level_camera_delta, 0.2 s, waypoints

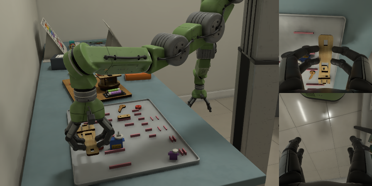R 362 794 1720, 0 100 0, -100 0 -6, 126, tips 18 -74 147, 18 74 147, -18 74 147, -18 -74 147. L -154 433 712, 0 100 0, -96 0 -28, 28, tips 18 22 130, 18 -22 130, -18 -22 130, -18 21 129. Base. Camera 1314, -1 36 93, 100 3 0

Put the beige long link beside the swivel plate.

R500500500500500500500t500500500i500500500m500500500r500500500 L500484500500500499485t500495498i500509496m500509496r500492497
